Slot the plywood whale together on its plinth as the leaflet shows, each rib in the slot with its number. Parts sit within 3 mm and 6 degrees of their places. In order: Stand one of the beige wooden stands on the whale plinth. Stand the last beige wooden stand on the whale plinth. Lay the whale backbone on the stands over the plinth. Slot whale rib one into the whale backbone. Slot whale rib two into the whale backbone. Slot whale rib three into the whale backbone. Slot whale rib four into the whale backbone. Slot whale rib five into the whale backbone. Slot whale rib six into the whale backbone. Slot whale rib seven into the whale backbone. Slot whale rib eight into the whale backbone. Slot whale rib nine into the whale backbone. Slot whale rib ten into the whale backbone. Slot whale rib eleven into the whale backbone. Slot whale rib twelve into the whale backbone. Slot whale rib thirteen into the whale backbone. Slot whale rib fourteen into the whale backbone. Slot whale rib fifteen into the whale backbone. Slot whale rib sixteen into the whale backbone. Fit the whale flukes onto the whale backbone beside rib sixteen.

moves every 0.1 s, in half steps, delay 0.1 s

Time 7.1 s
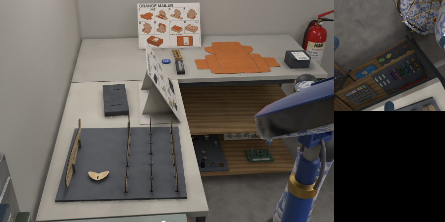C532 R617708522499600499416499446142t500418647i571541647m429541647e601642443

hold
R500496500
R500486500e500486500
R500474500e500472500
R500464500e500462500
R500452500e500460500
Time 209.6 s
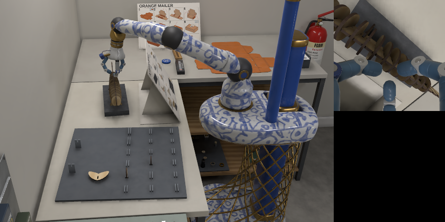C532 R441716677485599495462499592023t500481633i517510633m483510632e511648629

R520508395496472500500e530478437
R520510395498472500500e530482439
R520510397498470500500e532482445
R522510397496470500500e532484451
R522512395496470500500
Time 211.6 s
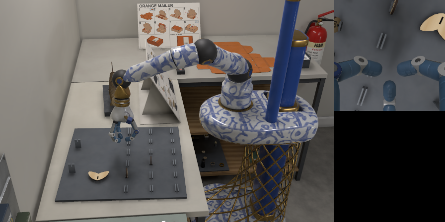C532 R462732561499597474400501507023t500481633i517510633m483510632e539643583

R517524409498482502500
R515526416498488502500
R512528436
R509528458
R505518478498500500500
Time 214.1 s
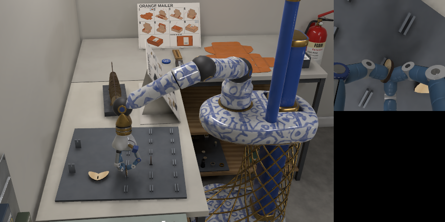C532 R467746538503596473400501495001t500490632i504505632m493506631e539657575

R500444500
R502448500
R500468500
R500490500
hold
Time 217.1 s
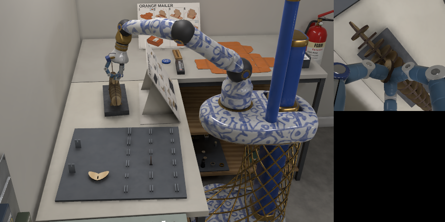C532 R443712663475596487451499587001t500490632i504506632m493506631e521637617

R478494609500530502500e468530559
R478498607500530502500e468536561
R480500609502528502500
R480504607502524502500
R480508599500516504500
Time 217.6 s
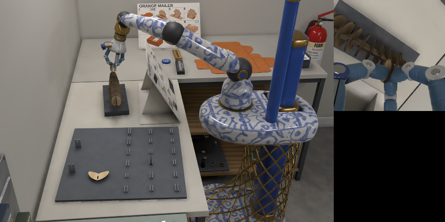C532 R438711694472596495476498597001t500490632i504506632m493506631e512646635

R483514587500510504500
R488522568
R490526544t500520483i479484474
R493518522
R498506506
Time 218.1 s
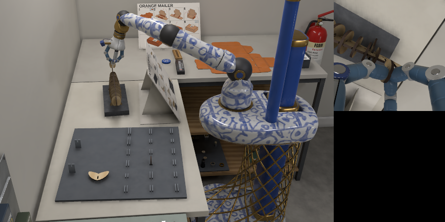C532 R434716712471596497483498598001t500490632i504506632m493506631e509655655

hold
hold
R500506500502500502500
R500514498502502504500e497500482
R500518498500502504500e494506486
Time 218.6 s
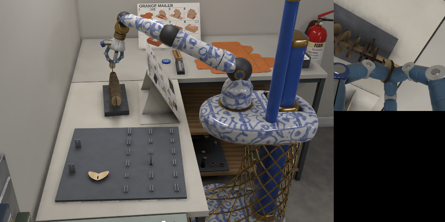C532 R434718713469595497483497598001t500490632i504506632m493506631e509656655

R500520500t500516488i483487482m518488482
R500526500t500506496i493495495m507495495
R500530498t500499500i500500501m499500500
R500524500t500498500i501501500m499501500
R500512502t500498500i502501500m499501500
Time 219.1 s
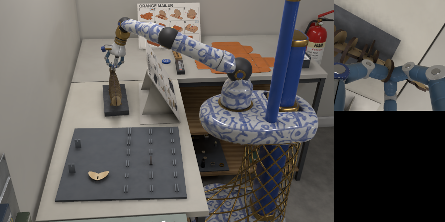C532 R434724712468595497484497599003t500489632i505506633m492506632e508658652

R502504502t500498500i502501499m499501500
R500500502t500495499i505503499m496502499
R500500502t500496500i506502500m496501500
Rt500498500i506501500m496501500
hold
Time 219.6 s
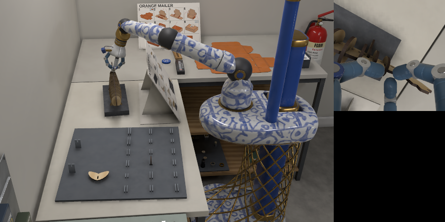C532 R434726713468595498484497599013t500484632i511509632m488508632e507659653

hold
R500484500m499500501
R500470494t500497501i503501501m497501501
R507462470500498500500t500496500i504502500m496502500
R514462440500494500500t500497500
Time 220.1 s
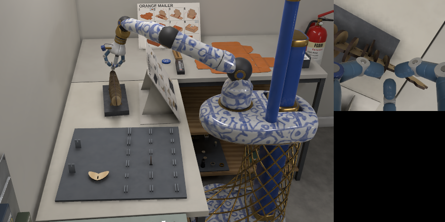C532 R434721712468595498484497599018t500482633i514509633m485509633e508657653

R519472415500488498500i502501500m498501500e513458424
R524488401500482498500e517462417
R526498393500474498500e523462421
R528500393500470496500
R528504393500468496500
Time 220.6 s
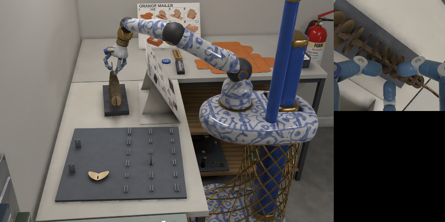C532 R440717687469595493467497594024t500480632i517510632m483510632e513645633

R528508393500468496500
R530508395500468496500e532474443
R532510393500466496500e532478443
R532510395500468498500e534478449
R532512397500468498500e536480455
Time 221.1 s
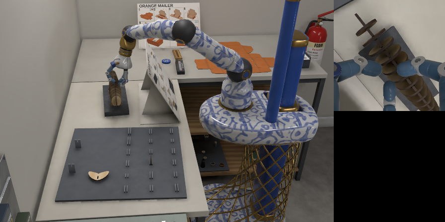C532 R448719657474595485441497580024t500480632i517510632m483510632e522637616

R534512397500468496500e537482459
R534512397500468496500e535484463
R534514397498468498500e535486463
R536514399498468498500
R538514399500468498500
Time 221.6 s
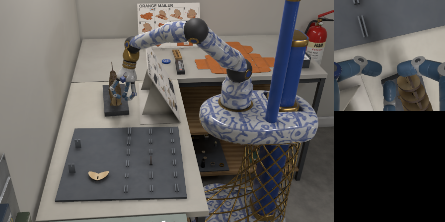C532 R457723629480596478419497559024t500480632i517510632m483510632e533631604

R540516397500468496500
R540516401500468496500e531496469
R540516401500468498500e531500467
R542518401500468498500e531500469
R544520401500468498500e529502473
